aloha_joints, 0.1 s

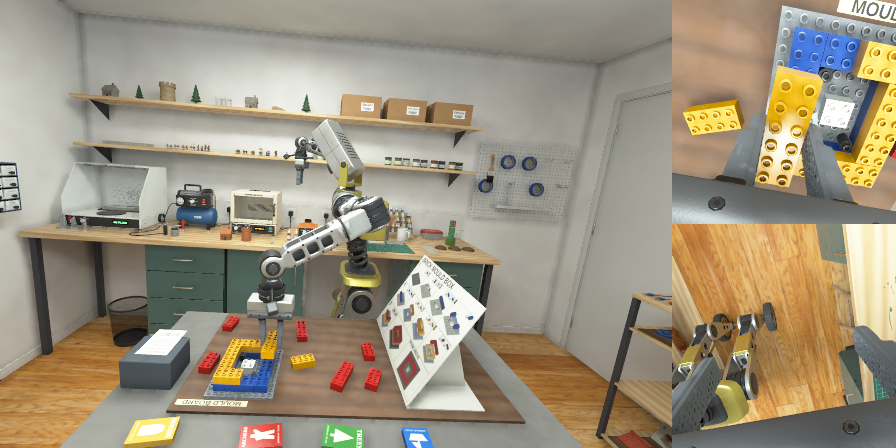R joints 9 126 20 105 -46 105 -156, 297 -358 1283, 0 0 -100, 0 -100 0, 110. L joints 51 105 -79 91 -79 65 73, 246 599 927, -2 -2 -100, 100 -2 -2, 30. Torso joints 468. Base. Camera 117 1319 1379, -2 -98 -18, -100 1 7
[0.884, 1.834, -1.372, 1.584, -1.375, 1.133, 1.268, 0.28, 0.155, 2.206, 0.347, 1.824, -0.803, 1.830, -2.719, 1.00, 0.468, 0.000, 0.000, 0.000]

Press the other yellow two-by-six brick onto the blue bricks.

[0.862, 1.794, -1.396, 1.577, -1.400, 1.057, 1.344, 0.00, 0.156, 2.206, 0.347, 1.825, -0.803, 1.830, -2.718, 1.00, 0.468, 0.000, 0.000, 0.000]
